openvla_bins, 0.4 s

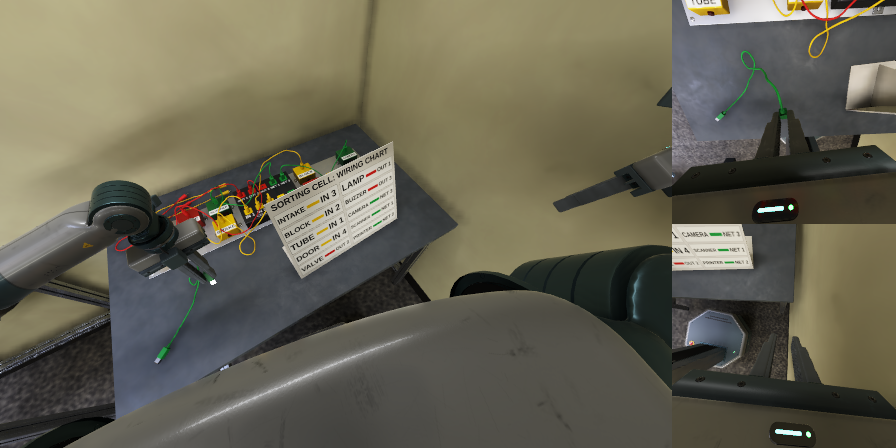R 493 -46 472, -10 31 95, 92 -35 21, 28. L -327 129 566, 5 59 80, 81 -50 31, 13. Base. Head -19 58. Camera 1525, 0 -52 -85

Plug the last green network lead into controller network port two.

128 128 128 128 128 128 55 137 111 138 149 148 176 14 128 128 128 128 128
